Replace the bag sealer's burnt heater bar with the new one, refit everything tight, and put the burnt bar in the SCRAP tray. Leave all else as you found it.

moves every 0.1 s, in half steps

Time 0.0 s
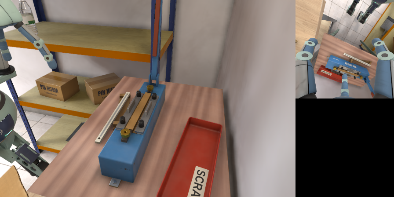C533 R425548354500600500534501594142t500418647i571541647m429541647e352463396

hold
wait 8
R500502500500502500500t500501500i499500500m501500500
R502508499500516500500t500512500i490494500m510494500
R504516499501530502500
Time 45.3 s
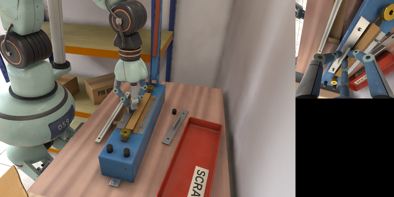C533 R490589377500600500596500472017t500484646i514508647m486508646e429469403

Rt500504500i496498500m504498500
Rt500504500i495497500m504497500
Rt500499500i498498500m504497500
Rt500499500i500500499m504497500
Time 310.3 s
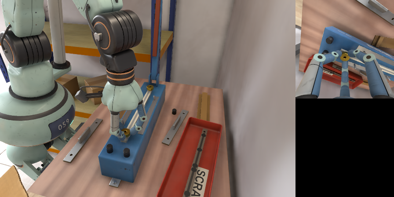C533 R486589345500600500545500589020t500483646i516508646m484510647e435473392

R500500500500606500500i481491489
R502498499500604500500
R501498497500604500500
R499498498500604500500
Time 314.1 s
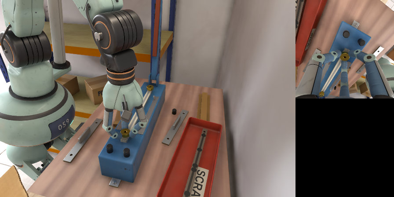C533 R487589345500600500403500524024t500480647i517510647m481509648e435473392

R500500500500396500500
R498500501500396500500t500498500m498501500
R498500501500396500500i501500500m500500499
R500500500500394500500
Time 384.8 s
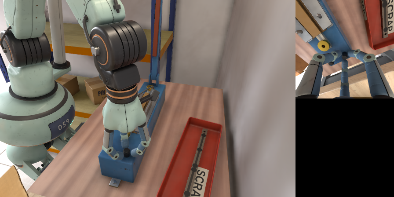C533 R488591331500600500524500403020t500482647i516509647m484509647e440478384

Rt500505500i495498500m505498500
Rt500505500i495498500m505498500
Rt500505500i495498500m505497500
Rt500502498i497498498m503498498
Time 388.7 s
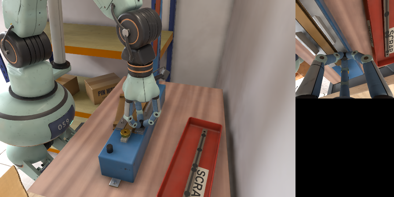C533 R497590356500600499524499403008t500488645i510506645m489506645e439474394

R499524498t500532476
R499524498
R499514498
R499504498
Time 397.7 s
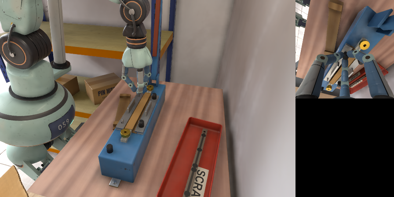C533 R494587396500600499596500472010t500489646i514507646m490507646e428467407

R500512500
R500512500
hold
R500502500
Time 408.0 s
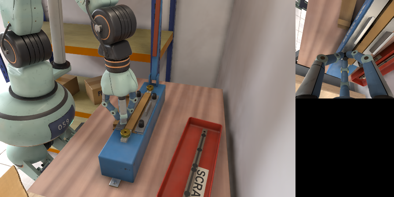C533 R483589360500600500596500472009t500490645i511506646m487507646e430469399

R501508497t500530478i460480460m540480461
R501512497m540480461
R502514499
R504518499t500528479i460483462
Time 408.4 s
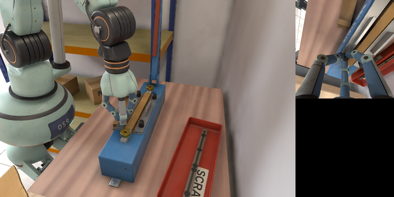C533 R483590360500600499596500472007t500491644i511504645m487507644e430469399

R503522497m539480462
R503526497t500529477i462480462m538478464
R503524497
R503514497
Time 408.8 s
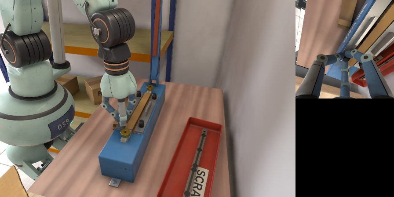C533 R483591360500600499596499472006t500492643i511498643m488508644e431470399

R506502498
R512494504t500526481i467491470m534481467
R512490504
R511490503m530489472
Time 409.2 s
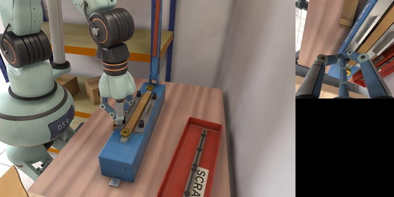C533 R482590359500600500596500472000t500494642i507494641m494497640e430470399

Rt500526480
Rt500491504i500510506m498507506
Ri499510506
Rt500488503i509514504m488511505
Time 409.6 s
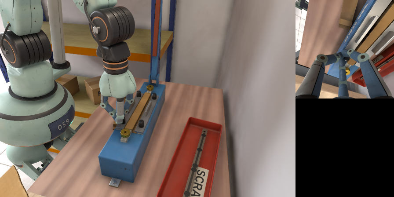C533 R482590360500600500596500472007t500488645i511495645m490497644e430469399

Rt500490501i509514501m486515503
Ri511515501m487515502
Ri506510501m495510501
Ri501504501m501503500
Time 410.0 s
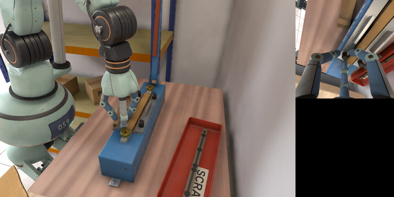C533 R483590360500600500596500472029t500479646i519510646m477511647e430469399

Ri499500500m504499499
hold
hold
R500478500t500487500i510506500m490505500
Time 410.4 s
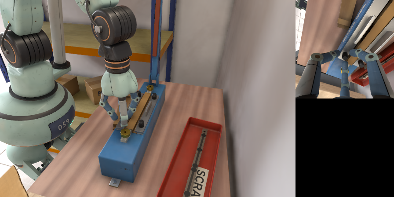C533 R483590360500600500596500472029t500478646i520511647m480512646e430469399

R501452502t500486500i511507500m489506500
R501430502
R498416501t500496500
R492408502i502501500m498501500
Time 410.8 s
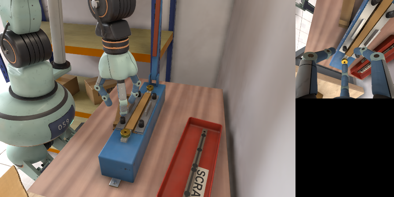C533 R483575360500600499596500472054t500465646i530518647m470517646e423466404

R481410506
R456428512
R432450518
R421476522
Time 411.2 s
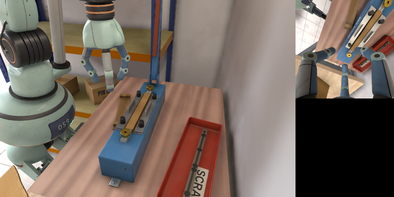C533 R474559362501600499596499472055t500465646i531518647m469518647e410463413

R421498524
R437512519
R454518513
R475514506
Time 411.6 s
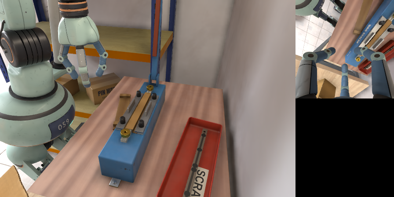C533 R460561367501600499596499472055t500465646i531518647m469518647e401463422

hold
hold
hold
hold
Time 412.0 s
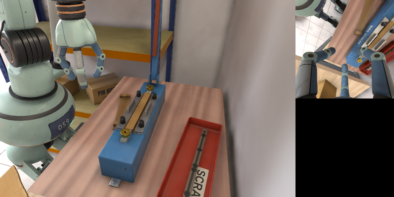C533 R459561367500600500596500472055t500465646i531518647m469518647e401463422

hold
hold
hold
hold
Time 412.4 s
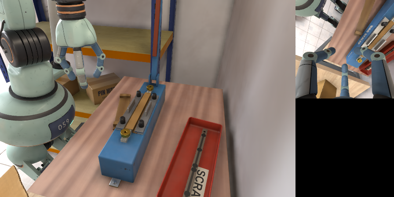C533 R459561367500600500596500472055t500465646i531518647m469518647e401463422

hold
hold
hold
hold
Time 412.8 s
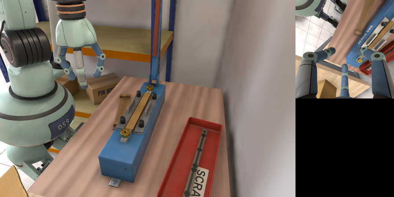C533 R459561367500600500596500472055t500465646i531518647m469518647e401463422

done
